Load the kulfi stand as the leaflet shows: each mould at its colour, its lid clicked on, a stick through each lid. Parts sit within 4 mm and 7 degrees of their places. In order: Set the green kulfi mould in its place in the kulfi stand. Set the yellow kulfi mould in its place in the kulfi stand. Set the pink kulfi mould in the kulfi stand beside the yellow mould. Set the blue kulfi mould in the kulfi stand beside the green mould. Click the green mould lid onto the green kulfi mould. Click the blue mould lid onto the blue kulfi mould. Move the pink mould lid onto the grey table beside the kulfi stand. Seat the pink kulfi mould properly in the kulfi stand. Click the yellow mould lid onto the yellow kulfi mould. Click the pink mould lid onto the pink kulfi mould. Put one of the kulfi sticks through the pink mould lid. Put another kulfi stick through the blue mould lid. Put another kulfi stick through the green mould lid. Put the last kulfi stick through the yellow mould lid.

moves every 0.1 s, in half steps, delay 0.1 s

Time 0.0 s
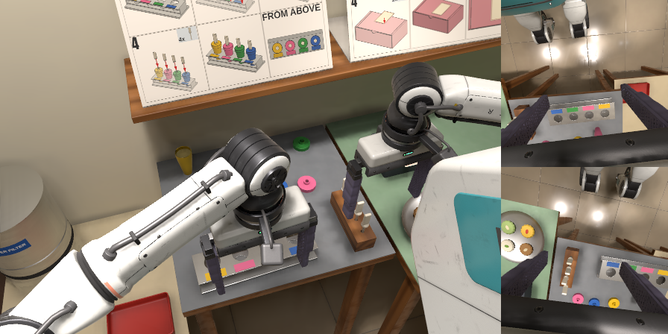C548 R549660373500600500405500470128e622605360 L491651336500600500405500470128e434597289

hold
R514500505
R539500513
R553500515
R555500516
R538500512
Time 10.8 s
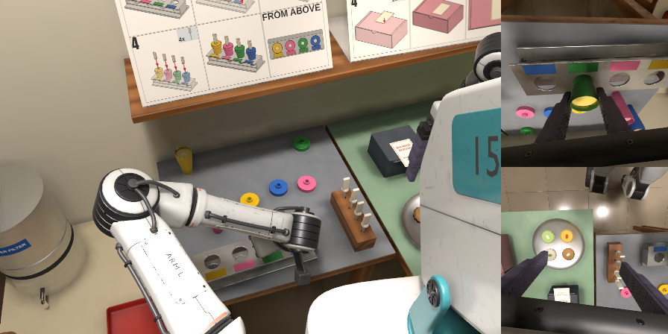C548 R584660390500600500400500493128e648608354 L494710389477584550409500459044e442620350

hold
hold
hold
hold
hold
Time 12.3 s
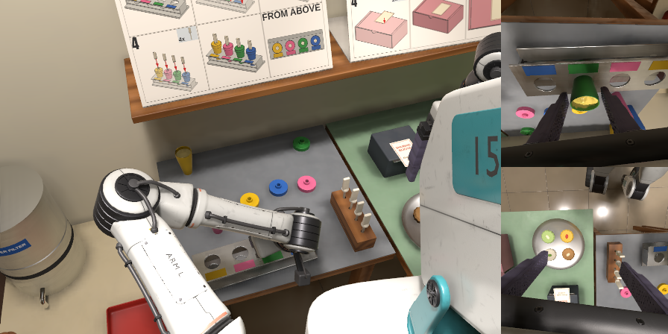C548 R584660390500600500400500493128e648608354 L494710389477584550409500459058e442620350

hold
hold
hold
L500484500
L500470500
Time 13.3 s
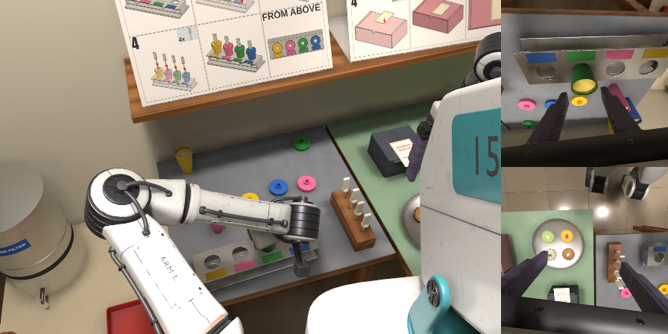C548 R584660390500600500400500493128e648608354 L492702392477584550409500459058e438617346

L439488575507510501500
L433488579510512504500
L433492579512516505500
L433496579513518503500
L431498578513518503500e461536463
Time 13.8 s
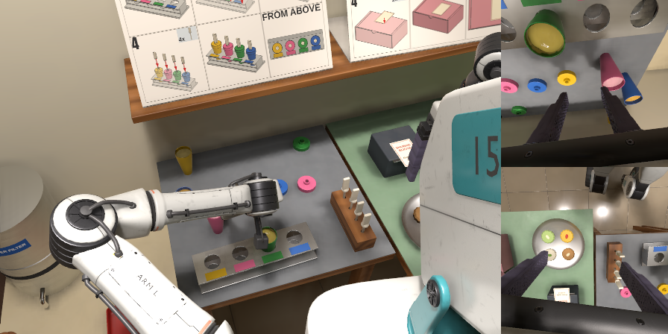C548 R584660390500600500400500493128e648608354 L475700413482579559404500471058e426621335

L430500577514518505500
L428500578514516502500
L431502578513516501500
L431502578511514502500e487528488
L431504575509512502500
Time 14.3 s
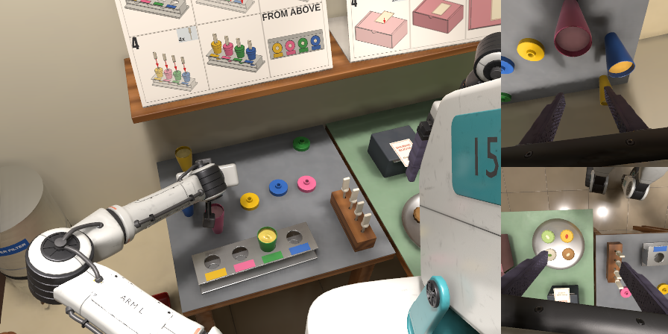C548 R584660390500600500400500493128e648608354 L456700434490571570401500486070e420629329

L434504572506510500500
L446502561504506498500
L462500546503504500500
L480500525
hold
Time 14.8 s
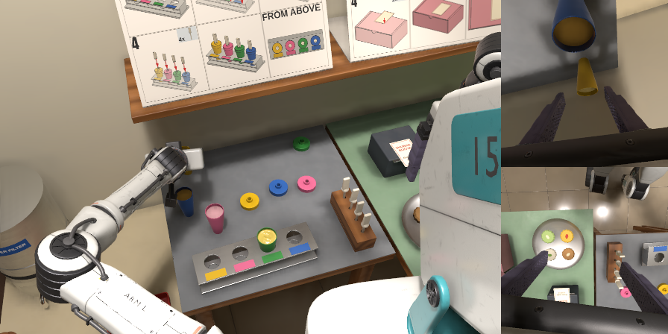C548 R584660390500600500400500493128e648608354 L441700450495568573400500493070e422632333

hold
hold
hold
hold
hold
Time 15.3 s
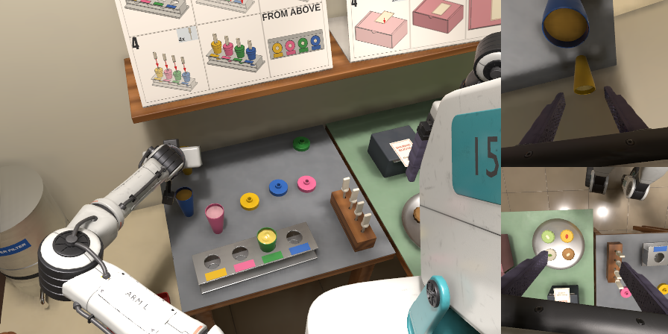C548 R584660390500600500400500493128e648608354 L440700450495568573400500493070e422632333

L501502499
hold
hold
hold
hold
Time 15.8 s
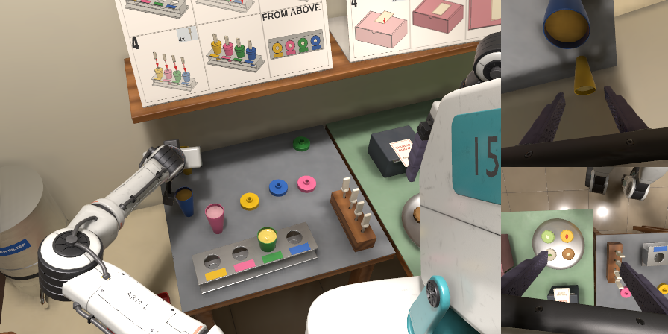C548 R584660390500600500400500493128e648608354 L440701450495568573400500493070e422632333

hold
L498514514
L498528530
L497538540
L497540543e531518541
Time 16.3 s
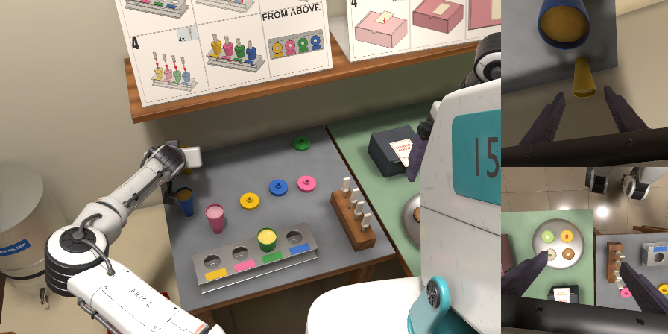C548 R584660390500600500400500493128e648608354 L440705454495568573400500493070e425634338

L498532536e529514536
L499522526e521512524
L497514516e514508515
L496510510
hold
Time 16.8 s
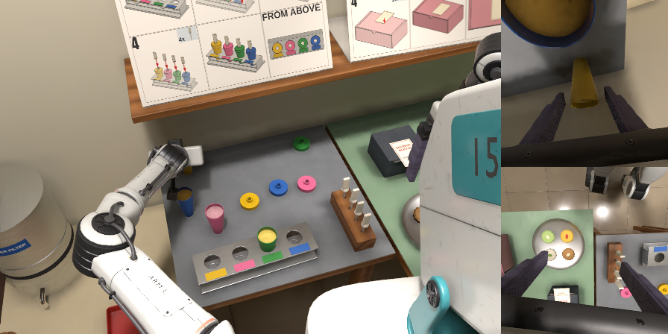C548 R584660390500600500400500493128e648608354 L439712462495568573400500493070e431637344

hold
hold
L500498500500500500460
L500500500500500500460
L500500500500500500460
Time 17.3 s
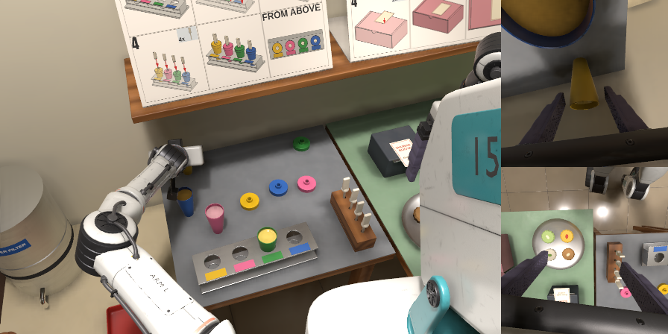C548 R584660390500600500400500493128e648608354 L439712462495568573400500493070e431637345

hold
L500500500500500500460
L500500500500498500490
L500500500500500500490
L500500500500500500490
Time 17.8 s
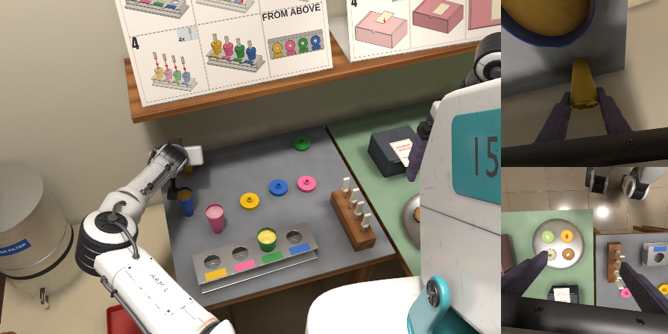C548 R584660390500600500400500493128e648608354 L439712462494568573400500493044e431637345

hold
hold
hold
hold
hold
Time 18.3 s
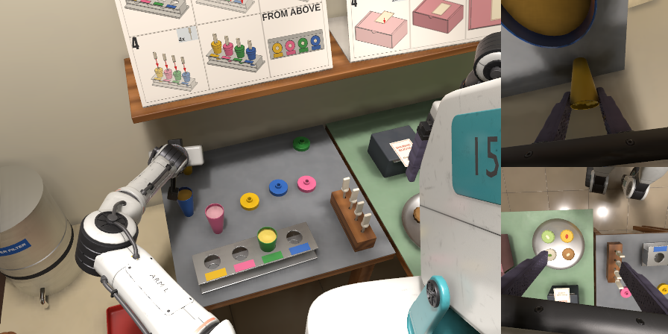C548 R584660390500600500400500493128e648608354 L439712462494568573400500492044e431637345

hold
hold
hold
hold
hold
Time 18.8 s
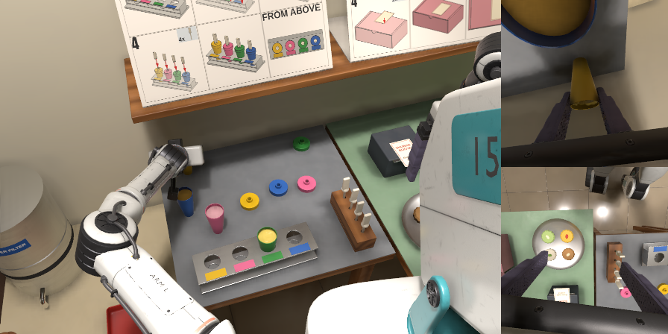C548 R584660390500600500400500493128e648608354 L439712462494568573400500492044e431637345

hold
hold
hold
hold
L500486500
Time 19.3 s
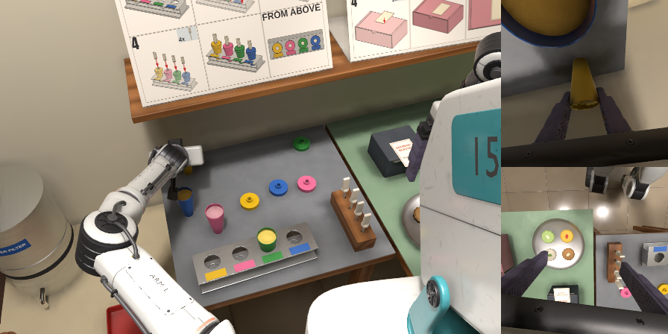C548 R584660390500600500400500493128e648608354 L439712462494568573400500492044e431637345

L500470500500502500500
L502462494500508500500
L503462484500516500500
L505454467500524500500
L508446451500528500500
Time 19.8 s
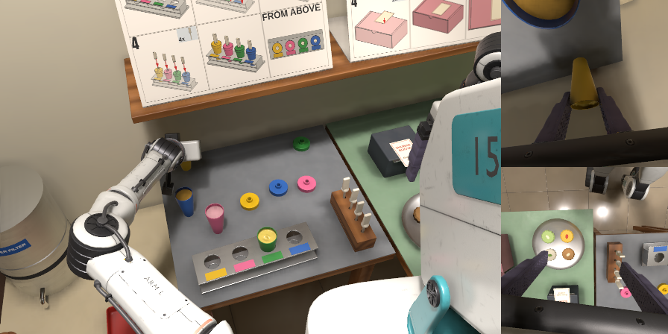C548 R584660390500600500400500493128e648608354 L440704460500568573400500501044e426634338

L515442441500532500500
L520444432500534500500
L524450428499534499500e463498433
L528456426499536499500e469500435
L532462422500536500500
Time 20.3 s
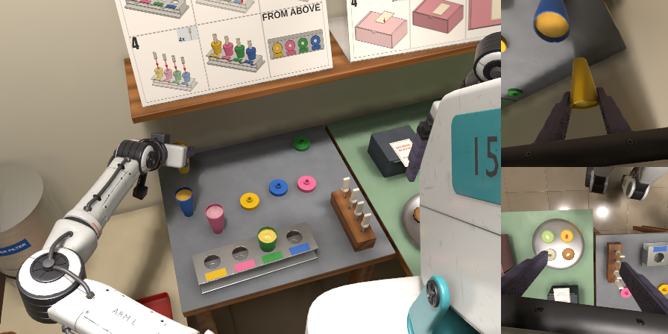C548 R584660390500600500400500493128e648608354 L444689442522568570405500530044e415633320

L535470419500536500500
L536478417499538499500
L537486416499538499500
L537496413499536499500
L536502411499536499500
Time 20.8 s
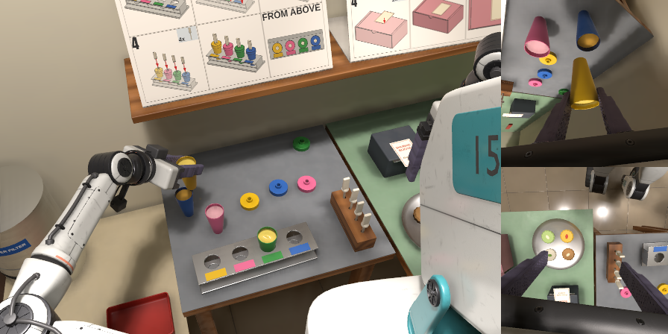C548 R584660390500600500400500493128e648608354 L454683420544568559420499560044e410637305

L536510411499536499500
L533520412499534499500
L529526413499532499500
L525532415500530500500
L521536419500526500500
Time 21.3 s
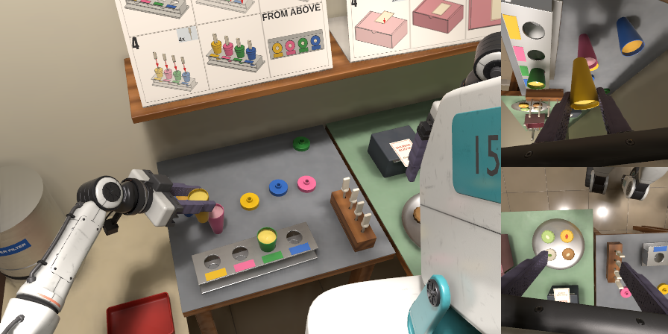C548 R584660390500600500400500493128e648608354 L462687396560568542443499582044e408641292

L518536425499524499500
L512532438497520500500
L509526454499514501500
L504514474500508500500
hold
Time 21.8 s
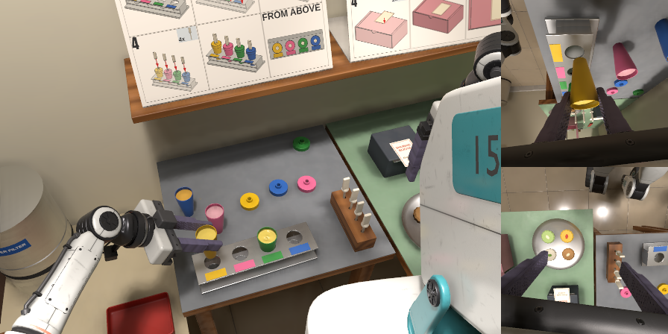C548 R584660390500600500400500493128e648608354 L466695379566568531459499591044e408642285

hold
hold
L500500500
hold
hold
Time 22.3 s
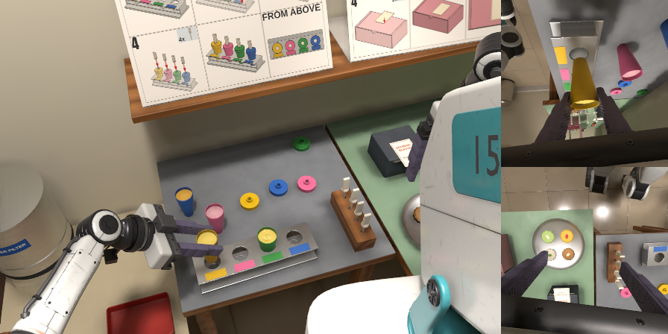C548 R584660390500600500400500493128e648608354 L466695379567568530459500591044e408642285

L497516500
L496534499
L496542499
L497542500499500501500
L499538501
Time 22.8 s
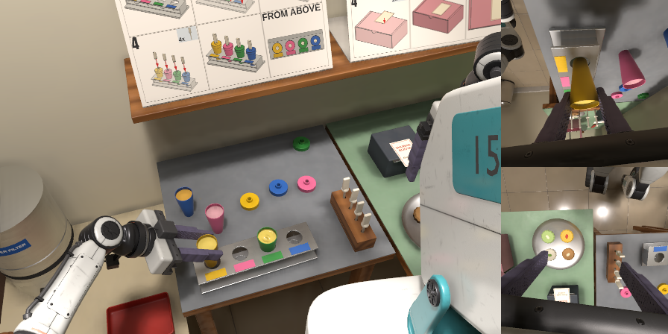C548 R584660390500600500400500493128e648608354 L465703379567568530459500591044e408643286

L500530500
L500520500
L499512499
L499506499
L500504500500500500514
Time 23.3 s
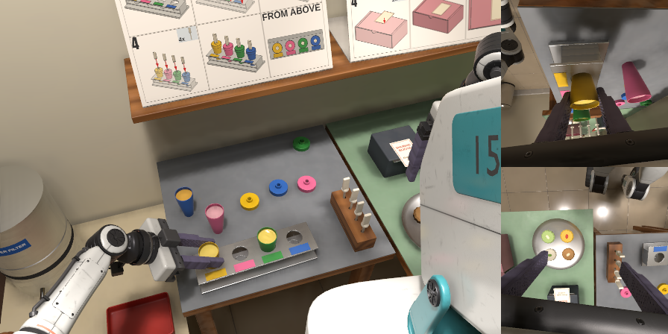C548 R584660390500600500400500493128e648608354 L465709379567568530459500591044e408643287

hold
hold
hold
hold
hold
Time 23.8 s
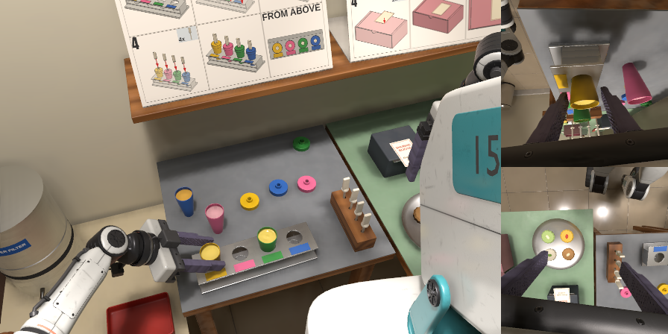C548 R584660390500600500400500493128e648608354 L465709379567568530459500591058e408643287

hold
hold
hold
hold
hold
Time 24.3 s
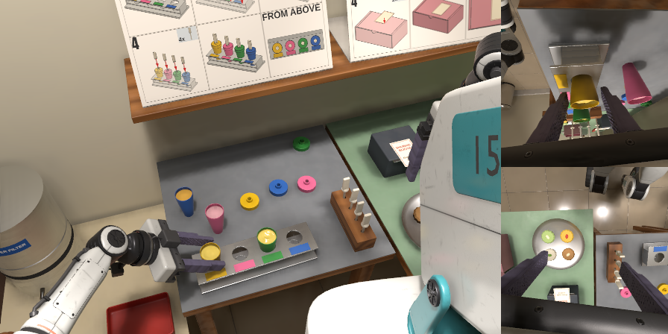C548 R584660390500600500400500493128e648608354 L465709379567568530459500591058e408643287

hold
hold
hold
hold
hold
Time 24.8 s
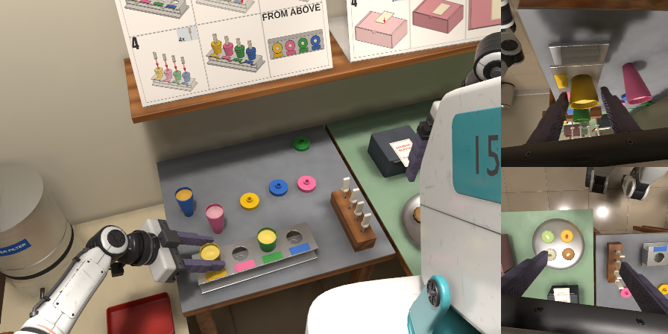C548 R584660390500600500400500493128e648608354 L465709379567568530459500591058e408643287

L500486500
L500470500
L500466500
L499470501
L497472516497504503500
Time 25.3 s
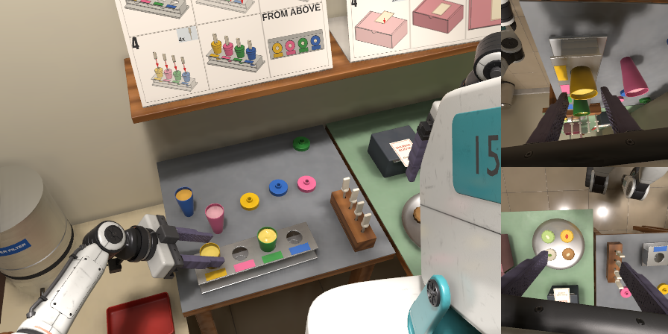C548 R584660390500600500400500493128e648608354 L465703379567568530459500591058e408642286

L492472536496508507512
L488472562493508517500
L483476576489506528500
L482488580488500532500e519472602
L482504575488494532500
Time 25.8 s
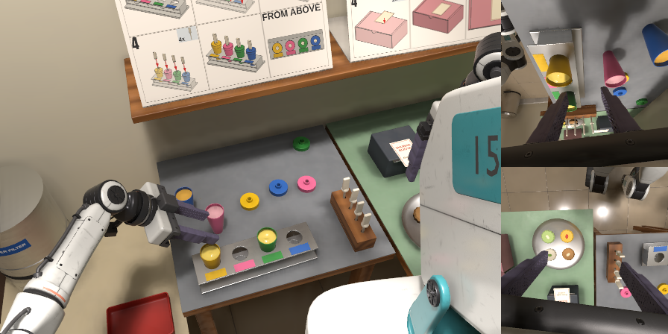C548 R584660390500600500400500493128e648608354 L462696393557580521464500593071e410638308

L484510560490492526500
L488512543493492520500
L493508523
L499502507499498504500
hold
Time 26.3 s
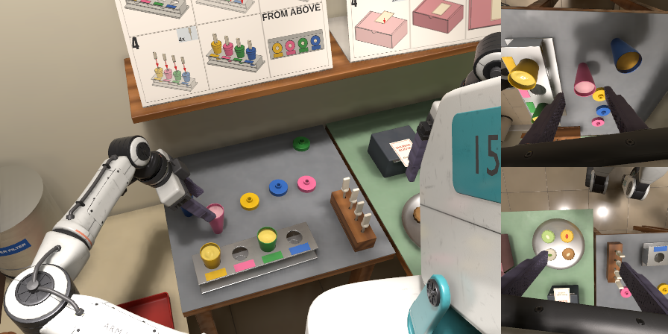C548 R584660390500600500400500493128e648608354 L459698405540590518459500591070e415635320

L500500500
hold
hold
hold
L506518502
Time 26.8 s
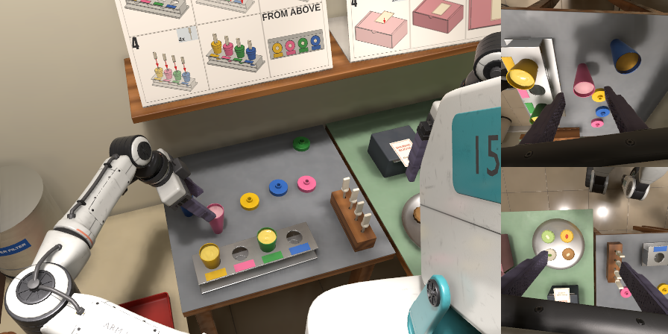C548 R584660390500600500400500493128e648608354 L459698405540590518459500591070e415635320

L513538506
L519550509
L522552509
L519544509503500500500
L513530506
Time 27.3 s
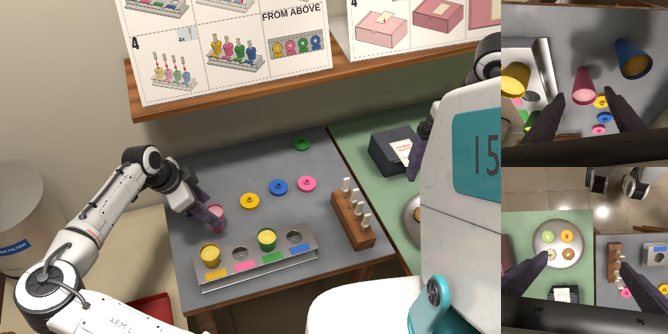C548 R584660390500600500400500493128e648608354 L463709407540590517459500591070e416639324

L509518502
L506512502500500500500
hold
hold
L500500500500500500460
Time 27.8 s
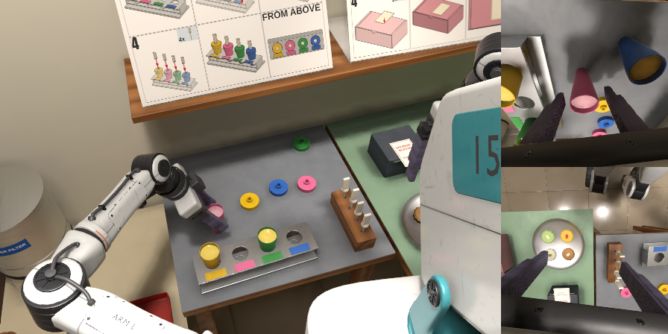C548 R584660390500600500400500493128e648608354 L465713408540590518459500591070e416640325

L500500500500500500460
L500500500500500500460
L500500500500500500460
L500500500500500500460
L500500500500500500490
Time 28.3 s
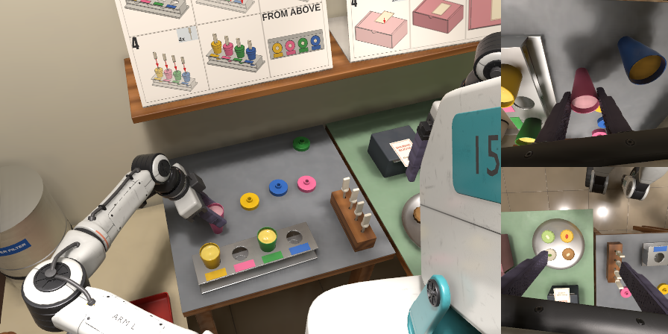C548 R584660390500600500400500493128e648608354 L465713408540590518459500591044e416640325

L500500500500500500490
L500500500500500500490
hold
hold
hold
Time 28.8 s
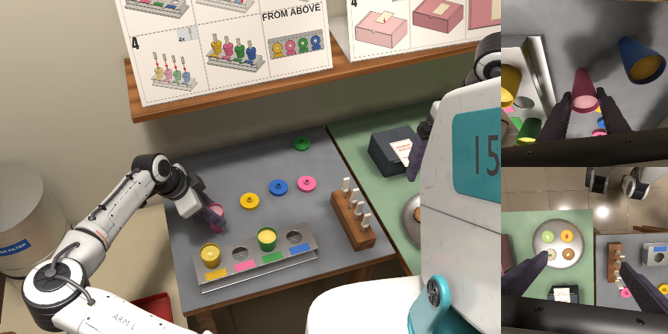C548 R584660390500600500400500493128e648608354 L465713408540590518459500591044e416640325

hold
hold
hold
hold
hold
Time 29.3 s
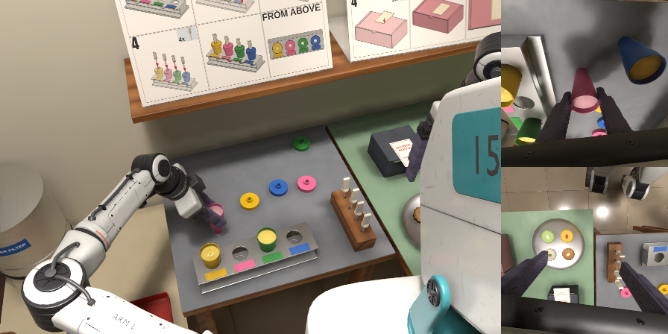C548 R584660390500600500400500493128e648608354 L465713408540590518459500591044e416640325

hold
L500486500e501486501
L500474500e500482497
L503468497e498488496
L505470488
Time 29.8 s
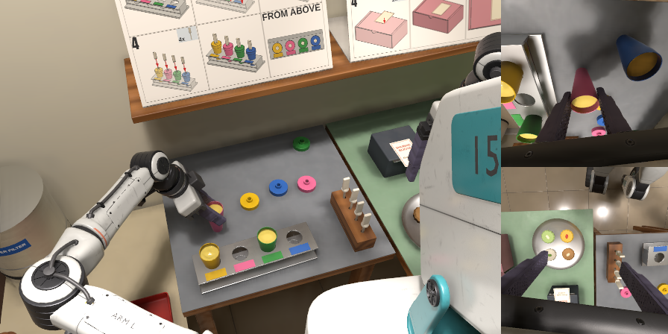C548 R584660390500600500400500493128e648608354 L465710408540590518459500591044e416637324

L510462482
L517454475
L523450465
L528454456
L531468450499502499500
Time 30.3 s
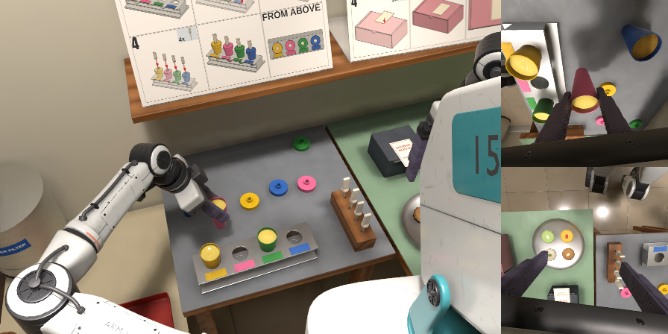C548 R584660390500600500400500493128e648608354 L469698401540590519459499591044e414635318

L533482444
L533494444
L532504446
L527512454
L518514465
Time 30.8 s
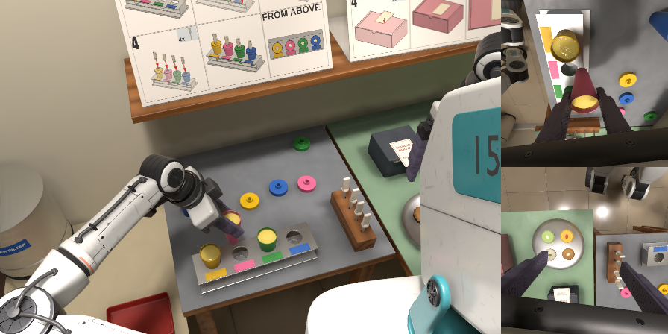C548 R584660390500600500400500493128e648608354 L478696386540590518460499591044e411636310

L509508481
L502502494500498500500
hold
L500500500500500500500
hold
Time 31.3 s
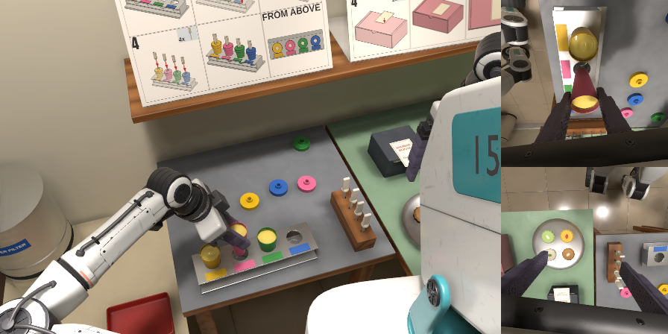C548 R584660390500600500400500493128e648608354 L480697383540590518459500591044e410636308

L500502500
L499514501
L499530501
L499540501
L500542500e502504504
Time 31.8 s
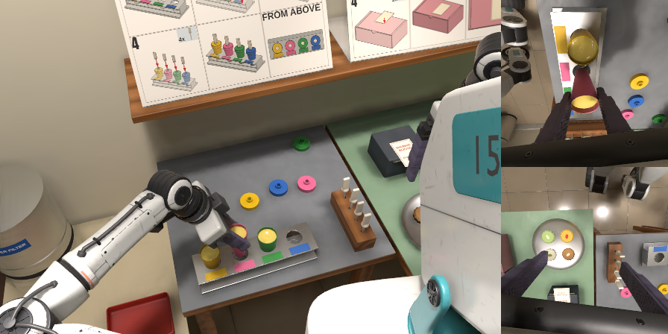C548 R584660390500600500400500493128e648608354 L480702383540590518459500591044e411638309

L500536500e502500504
L499526499
L499518499
L500512500
L500506500
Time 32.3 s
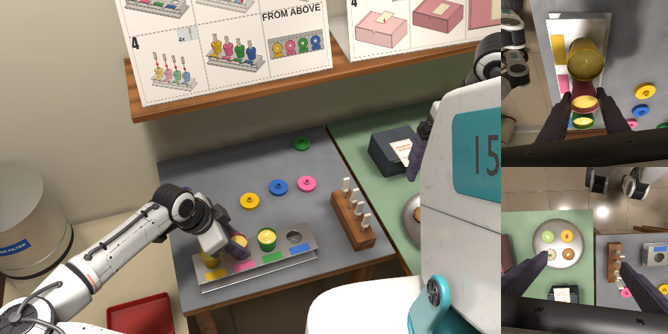C548 R584660390500600500400500493128e648608354 L480710383540590518459500591044e411638309

L500504500500500500514
hold
hold
hold
hold
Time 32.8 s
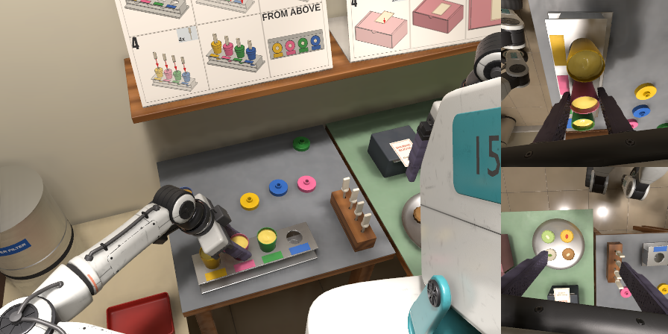C548 R584660390500600500400500493128e648608354 L480710383540590518459500591058e411638309

hold
hold
hold
hold
hold
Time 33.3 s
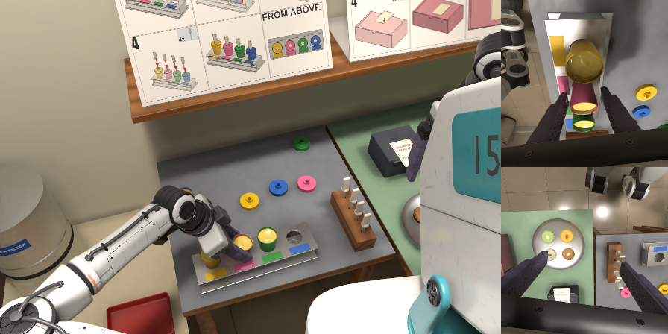C548 R584660390500600500400500493128e648608354 L480710383540590518459500591058e411638309

hold
hold
hold
hold
hold
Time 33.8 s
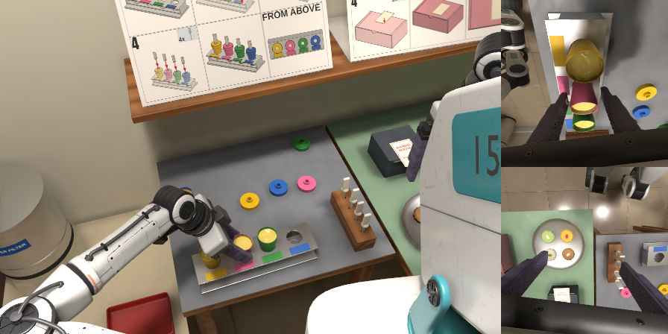C548 R584660390500600500400500493128e648608354 L480710383540590518459500591058e411638309

hold
L497496500
L488476495
L478456491
L472454499500498500500
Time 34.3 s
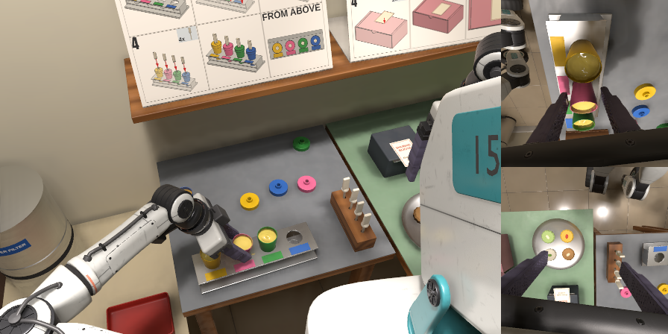C548 R584660390500600500400500493128e648608354 L477705382540590518459500591058e410638306

L465464512500494500512
L448470531499490499500
L433474548501486496500
L430484561504480493500
L429496568505476491500
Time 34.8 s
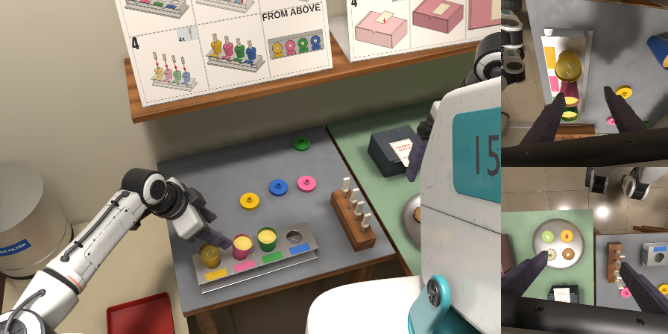C548 R584660390500600500400500493128e648608354 L464698390541588523451500587070e410638305

L432506574508476491500
L435510576509478492500e506498524
L435508576507480495500e509492535
L436504572504482498500
L448502558501488499500
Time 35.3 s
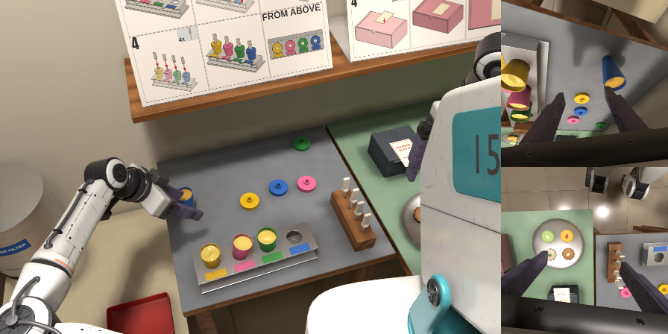C548 R584660390500600500400500493128e648608354 L446699410541584535434500575070e412637313

L462500543500492500500
L479500521
hold
L500500500
hold
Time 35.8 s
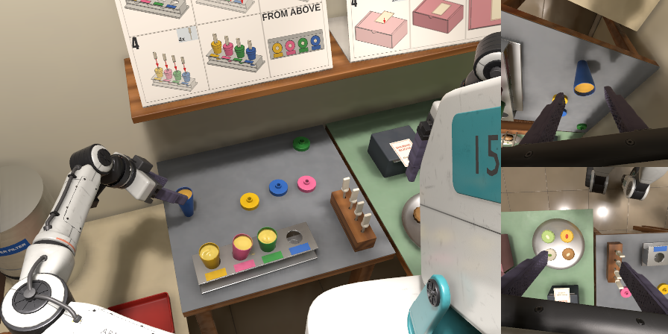C548 R584660390500600500400500493128e648608354 L439699417540584537431501572070e413637317

hold
hold
hold
L506516508501498501500
L514534515
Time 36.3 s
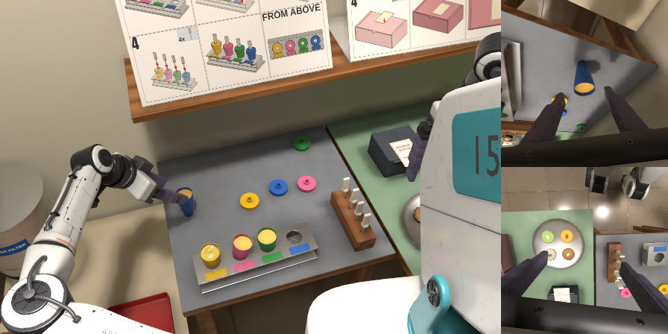C548 R584660390500600500400500493128e648608354 L439699418539584538430500572070e413637317

L520548520
L520550523
L518542519
L513528512
L509516508
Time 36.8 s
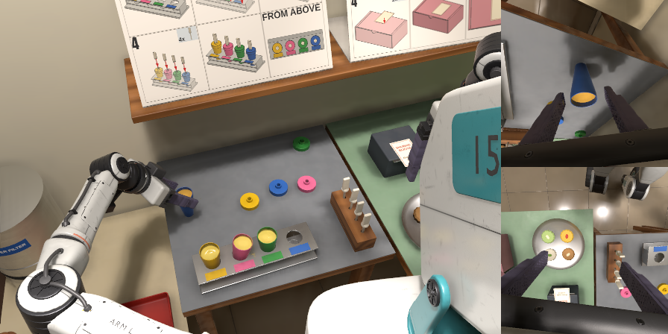C548 R584660390500600500400500493128e648608354 L444711423539584538430500572070e416641323

L504510504
L501506501
hold
hold
L500500500500500500460
